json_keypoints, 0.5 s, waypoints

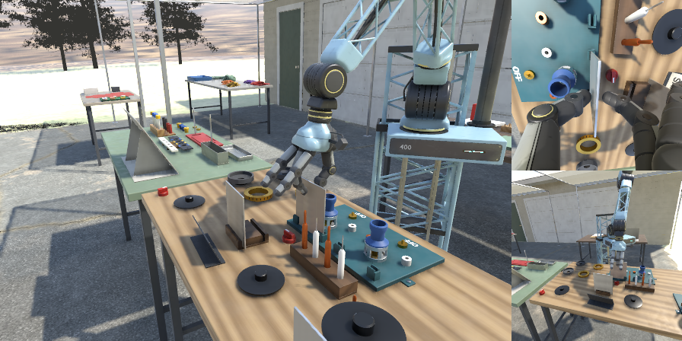R 576 -301 1008, 9 -9 -99, 74 -66 12, 17, tips 0 -21 176, 30 119 162, 0 19 178, -30 122 159. Base. Camera 1430 -121 1362, -88 -34 -33, -36 93 -3
{"arm": {"points": [565.5, -290.4, 1127.6, 562.1, -288.3, 1006.3, 589.5, -312.8, 1010.7], "thumb": [0.0, -21.1, 175.8], "index": [30.3, 118.9, 162.0], "middle": [0.0, 19.2, 177.7], "ring": [-30.3, 121.8, 159.4]}, "base": [0.0, 0.0, 0.000]}

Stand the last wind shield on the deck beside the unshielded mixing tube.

{"arm": {"points": [575.9, -311.7, 1185.2, 571.0, -308.3, 1063.6, 601.6, -335.8, 1068.7], "thumb": [0.0, -22.7, 175.8], "index": [30.3, 124.8, 156.9], "middle": [0.0, 20.7, 177.7], "ring": [-30.3, 124.3, 157.0]}}
